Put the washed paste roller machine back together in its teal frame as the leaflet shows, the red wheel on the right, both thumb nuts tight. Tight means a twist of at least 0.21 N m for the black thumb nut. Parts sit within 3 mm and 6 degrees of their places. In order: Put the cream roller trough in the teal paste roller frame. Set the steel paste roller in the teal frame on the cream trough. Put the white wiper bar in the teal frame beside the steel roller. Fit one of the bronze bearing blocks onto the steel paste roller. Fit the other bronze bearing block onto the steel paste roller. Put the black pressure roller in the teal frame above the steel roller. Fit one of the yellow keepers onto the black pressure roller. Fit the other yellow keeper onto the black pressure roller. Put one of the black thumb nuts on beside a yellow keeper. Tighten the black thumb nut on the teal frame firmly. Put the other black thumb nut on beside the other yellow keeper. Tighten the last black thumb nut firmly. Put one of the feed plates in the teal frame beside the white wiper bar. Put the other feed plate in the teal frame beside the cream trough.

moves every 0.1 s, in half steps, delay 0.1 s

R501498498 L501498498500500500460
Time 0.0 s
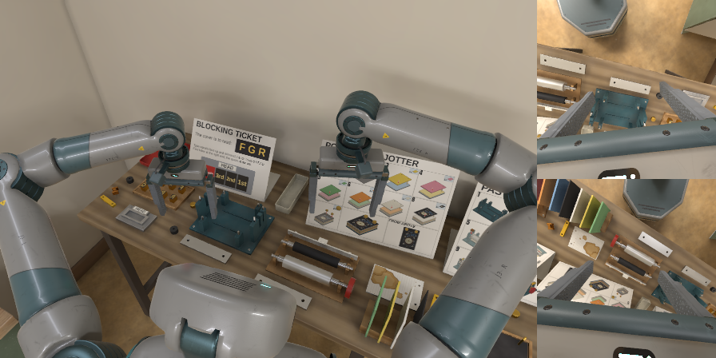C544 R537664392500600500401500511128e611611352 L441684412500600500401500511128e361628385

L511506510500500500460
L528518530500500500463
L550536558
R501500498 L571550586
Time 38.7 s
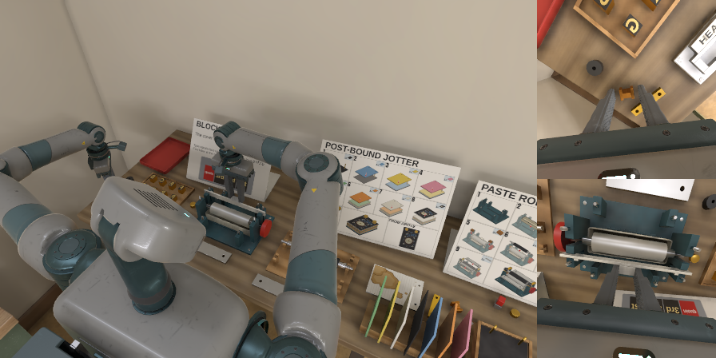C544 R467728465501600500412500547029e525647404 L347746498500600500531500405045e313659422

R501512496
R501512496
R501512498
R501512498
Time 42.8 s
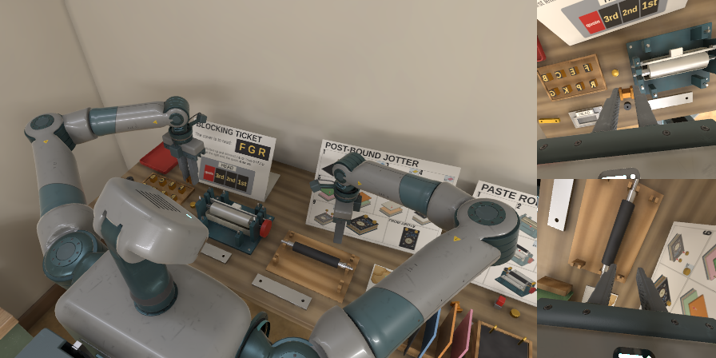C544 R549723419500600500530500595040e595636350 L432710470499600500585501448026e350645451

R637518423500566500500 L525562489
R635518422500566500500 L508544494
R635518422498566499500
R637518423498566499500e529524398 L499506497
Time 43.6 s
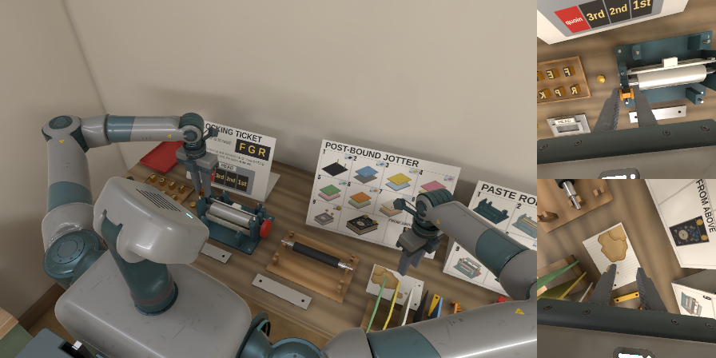C544 R596731393500600500589500546040e609642311 L439721468499600500588501453026e355649454

R629516426498562499500
R608514439499552497500
R583510453499540497500
R549506472501524498500
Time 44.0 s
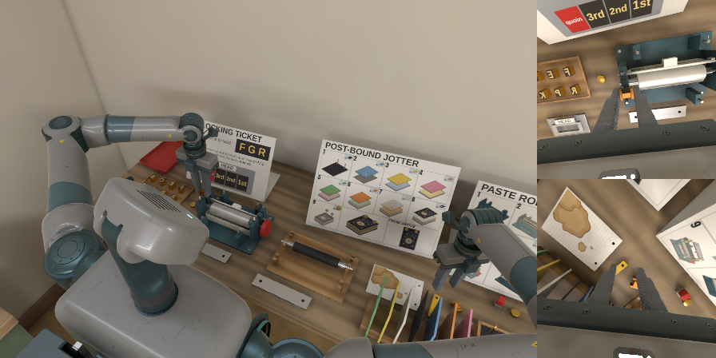C544 R618734381499600500599501511040e610646298 L439721468499600500588501453026e355649454

R521500486501512498500
hold
R499498497
L498498499
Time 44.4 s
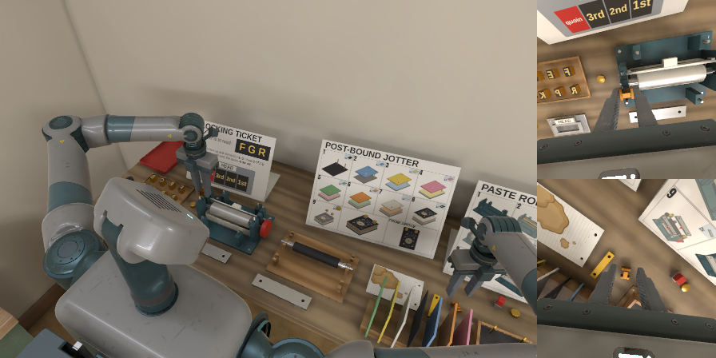C544 R624735377500600500600500501040e610647295 L439721468499600500588501453026e355649454

hold
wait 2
R496498501 L496500499
L494500500
R496498501
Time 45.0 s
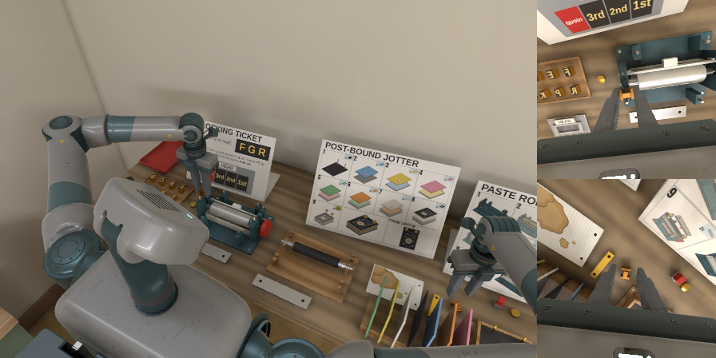C544 R624735377500600500600500501040e610647295 L439721468499600500588501453026e355649454

hold
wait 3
L500498500501500498500
L501500503
L499504502
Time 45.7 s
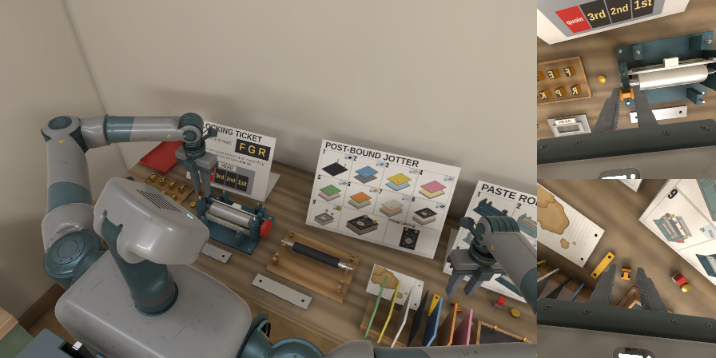C544 R624735378500600500600500501040e610647295 L438721468500600500588501453026e355650454

L500510500
L499512497
L499512497
L498512499
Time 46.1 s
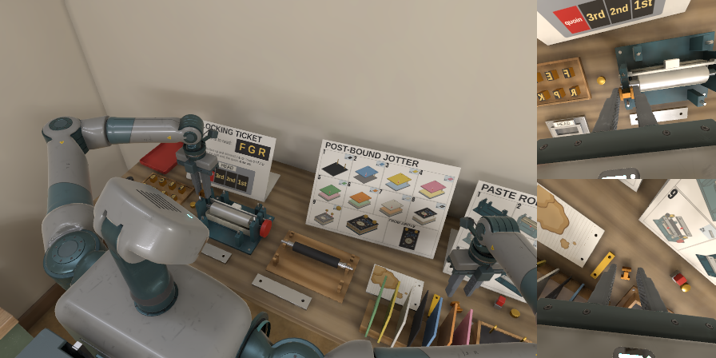C544 R624735378500600500600500501040e610647295 L439723468500600500588500453026e355650454

L498512499
L498512499
L498512499
L498514499
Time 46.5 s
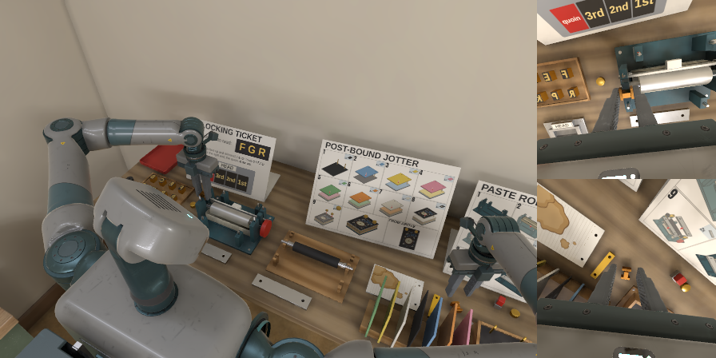C544 R624735378500600500600500501040e610647295 L439726469500600500588500453026e355652454

L498514499
L498514499
L498512499
L498512499
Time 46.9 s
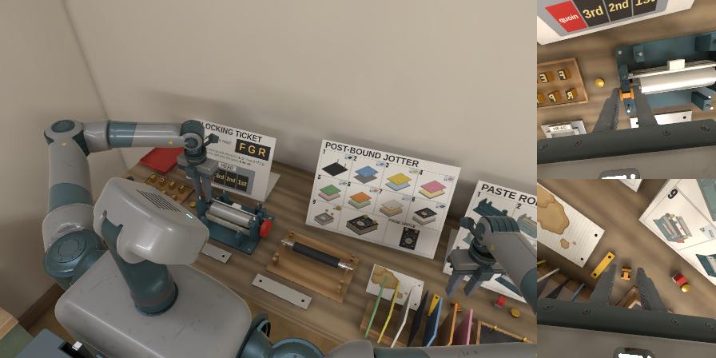C544 R624735378500600500600500501040e610647295 L439728469500600500588500453026e355653454

L498512499
L498512499
L499514497
L499514497
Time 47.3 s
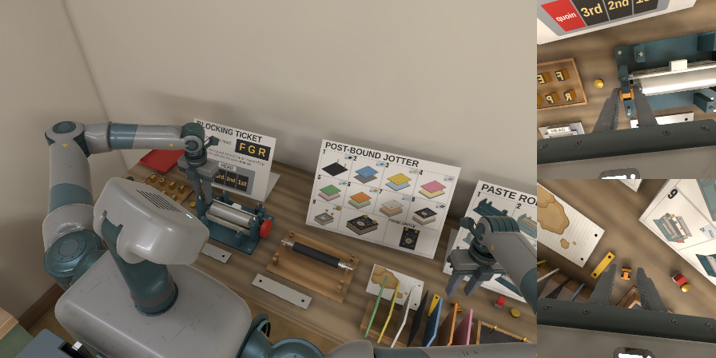C544 R624735378500600500600500501040e610647295 L439731469500600500588500453026e355654454

hold
hold
hold
L498500499500498500510
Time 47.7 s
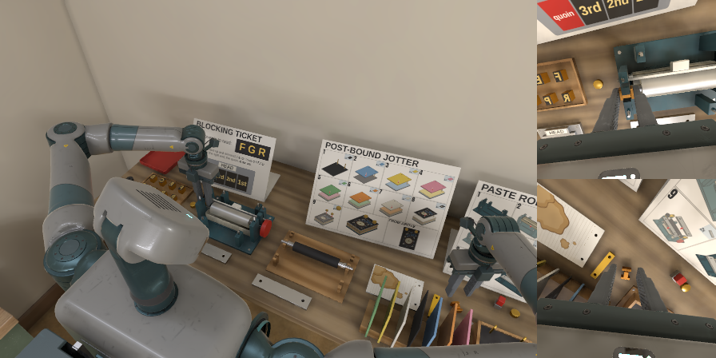C544 R624735378500600500600500501040e610647296 L439732469500600500588500453026e355655454

L498500499500498500508
L498500499
hold
R498504499 L499488497
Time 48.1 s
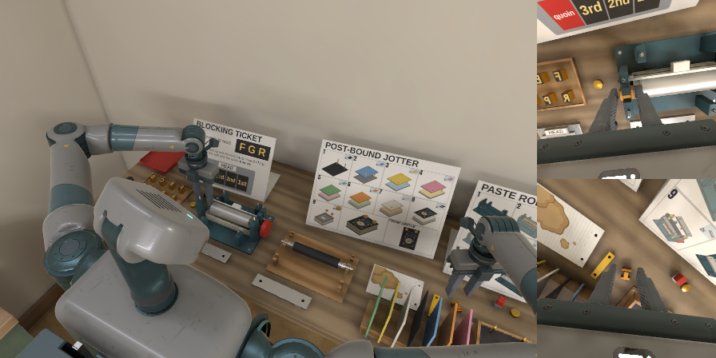C544 R624735378500600500600500501040e610647296 L439732469500600500588500453034e355655454

R499526497500502500500 L499462497
R501544498 L494426500500502500500e497464497
R501554498 L487390502500506500500e488448492
R501546498 L463378505500518500500
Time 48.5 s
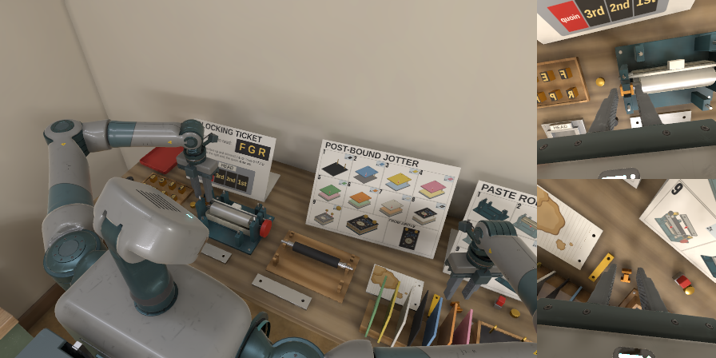C544 R624740378500600500600500500040e610648296 L438725469500600500588500453034e355653454

R499528497 L422400513500540500500
L382444519500560500500
L355492524500572500500
L346526526500576500500
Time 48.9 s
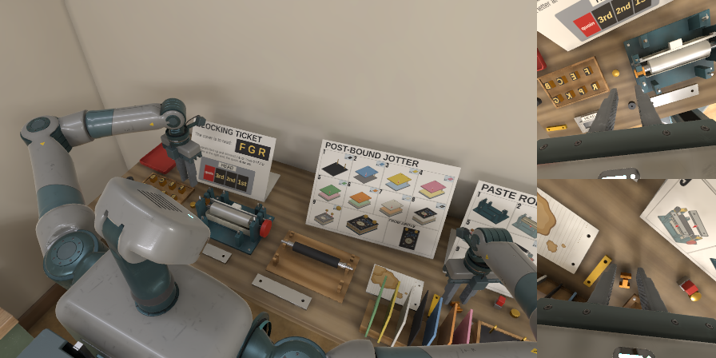C544 R624745377500600500600500500040e610650297 L425710471501600501574500433034e345646449

L346542528499578502500
L348546528499580502500
L346546528499580502500
L346546526500580500500
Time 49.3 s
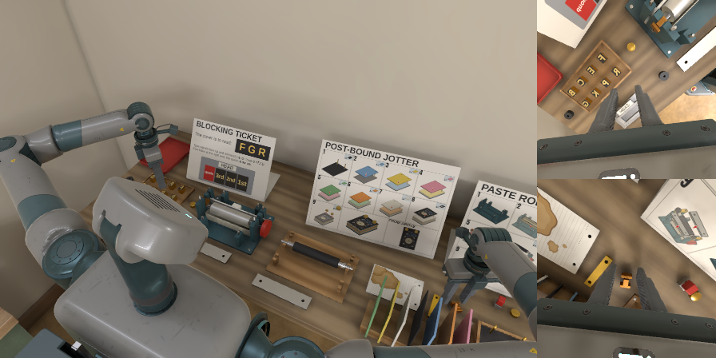C544 R624745377500600500600500500040e610650297 L399717476501600500537500407034e327652436

L346546526502580501500
L346546526502580501500
L346546526501580503500
L348546526501578503500
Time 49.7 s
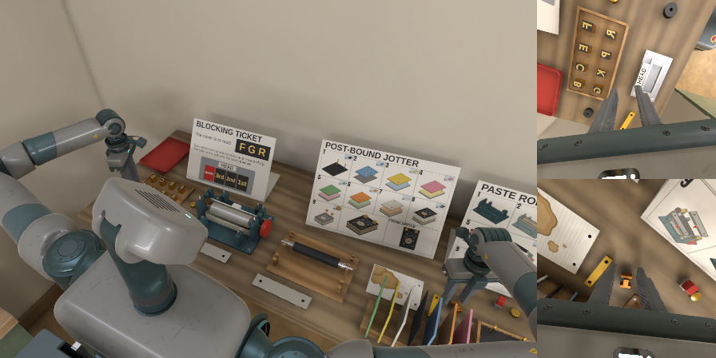C544 R624745377500600500600500500040e610650297 L373725481501600500491500400034e314656422

L351544525502576501500
L364540523502570501500
L389532518502558501500
L424522513501542503500
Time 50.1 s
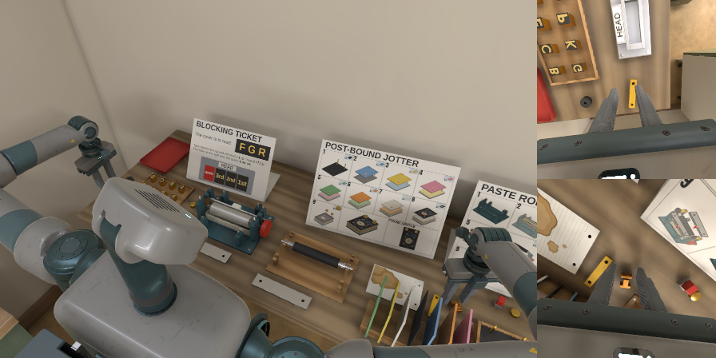C544 R624745377500600500600500500040e610650298 L349733486501600500450501414034e307658412

L458510505
hold
R501500498
hold
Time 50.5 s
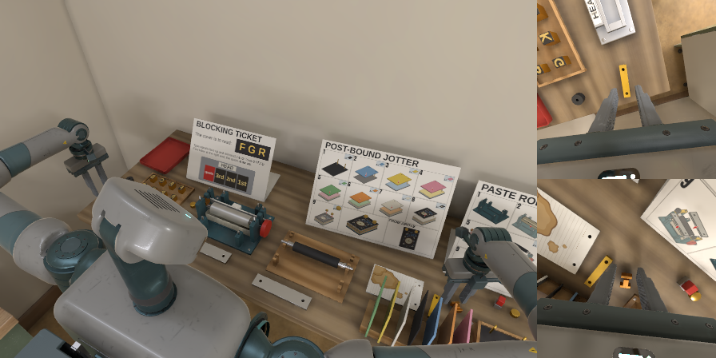C544 R624745378500600500600500500040e610650298 L341735487500600500438500421034e305658410

L501498498500500500500
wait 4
R501498498
L503498499
R503498499
hold
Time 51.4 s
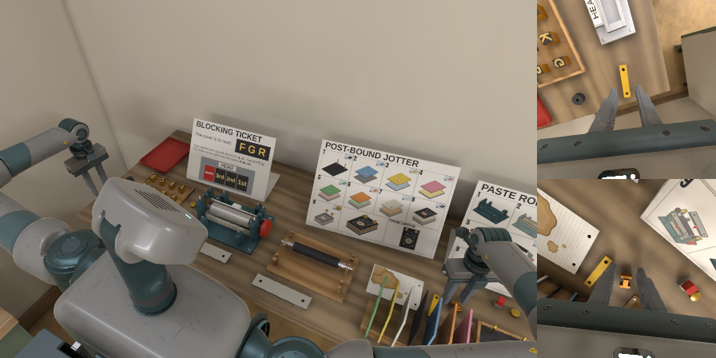C544 R624745377500600500600500500040e610651298 L341735487500600500438500421034e305658410

R501500498
hold
hold
R501498498500500500474
hold
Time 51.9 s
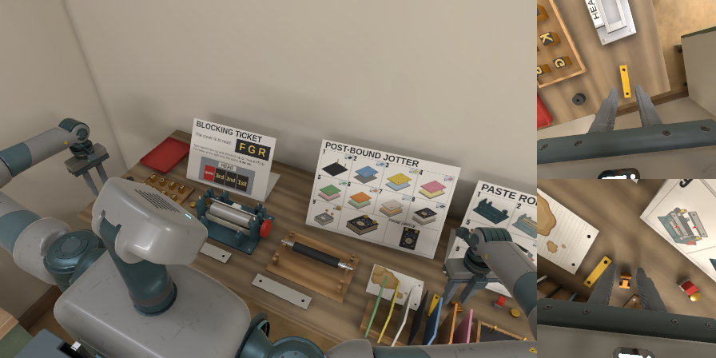C544 R624745378500600500600500500040e610651298 L342735488500600500438500421034e306658411

hold
R499498497
R499496497
R499474497
R499446497500500500490
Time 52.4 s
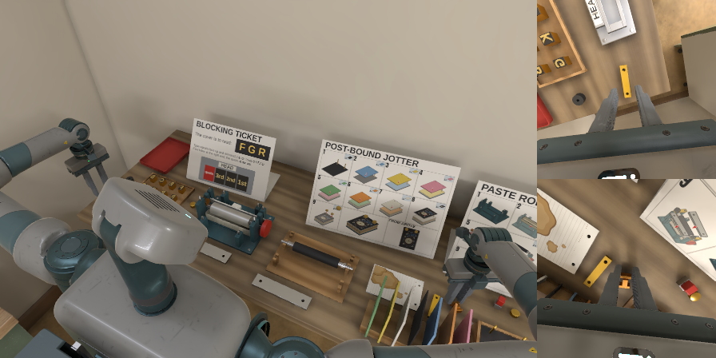C544 R624745377500600500600500500022e610651298 L342735488500600500438500421034e306658411

R486408504500498500500
R467382512500494500500
R433384531500486500500e495454515
R401404546500478500500e495454536
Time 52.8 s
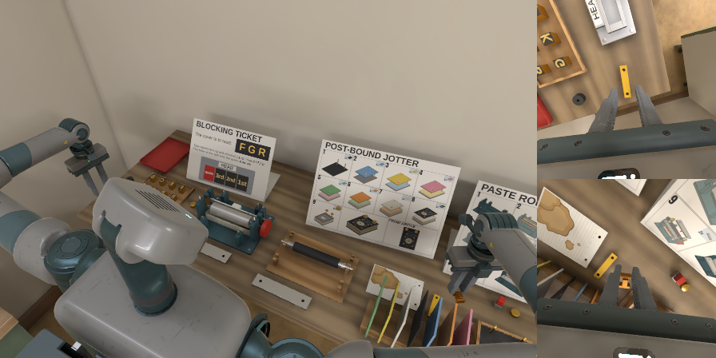C544 R621730379500600501600500502021e610647296 L342735487500600500438500421034e305658411

R375436556498472499500e493458559
R362460562499470502500e492468575
R355476564499470502500e489470585 L501498498
R352482566499468502500
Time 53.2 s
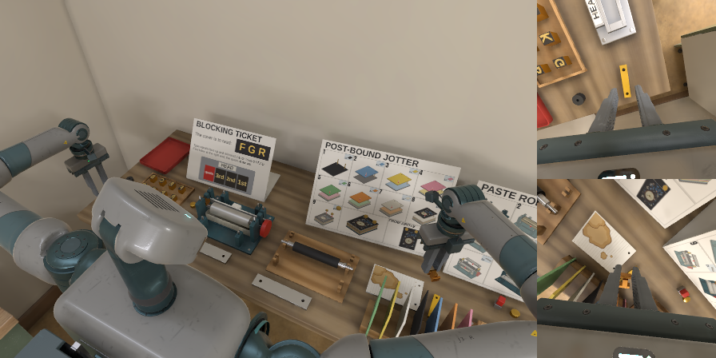C544 R601719389501600500598499517021e609640303 L342735488500600500438500421034e305658411

R352482566499468502500
R352482566499468502500
R352482567501468503500e467472615
R354482566502468501500e457468620
